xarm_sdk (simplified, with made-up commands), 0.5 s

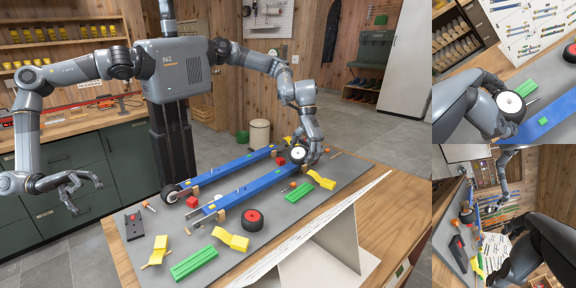R 297 -477 136, 73 38 -57, 1 83 56, 79, tips 17 -1 123, 28 95 125, 6 94 125, -13 40 66. L 569 200 151, -28 -17 -95, -96 12 26, 62, tips 17 -11 124, 28 -91 125, 6 -89 124, -13 -42 57. Base. Camera 1001 -462 576, -74 50 -45, 59 81 -6
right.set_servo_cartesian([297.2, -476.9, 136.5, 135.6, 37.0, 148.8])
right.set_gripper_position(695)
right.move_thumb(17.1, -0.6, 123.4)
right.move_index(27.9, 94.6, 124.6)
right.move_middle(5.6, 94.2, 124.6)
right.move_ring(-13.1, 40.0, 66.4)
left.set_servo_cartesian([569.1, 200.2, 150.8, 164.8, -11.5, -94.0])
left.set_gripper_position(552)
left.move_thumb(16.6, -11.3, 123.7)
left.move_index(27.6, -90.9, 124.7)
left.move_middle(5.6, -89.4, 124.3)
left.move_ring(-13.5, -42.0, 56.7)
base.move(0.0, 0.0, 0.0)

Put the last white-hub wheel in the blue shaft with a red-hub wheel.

right.set_servo_cartesian([297.0, -477.0, 136.5, 135.5, 37.0, 148.8])
right.set_gripper_position(696)
right.move_thumb(17.2, -0.6, 123.4)
right.move_index(27.7, 94.4, 124.6)
right.move_middle(5.6, 94.1, 124.6)
right.move_ring(-13.2, 40.4, 66.1)
left.set_servo_cartesian([546.2, 49.6, 151.8, 159.2, 5.8, -129.8])
left.set_gripper_position(423)
left.move_thumb(19.7, -40.4, 118.6)
left.move_index(26.6, -75.9, 124.4)
left.move_middle(5.6, -76.5, 122.4)
left.move_ring(-13.3, -41.3, 57.5)
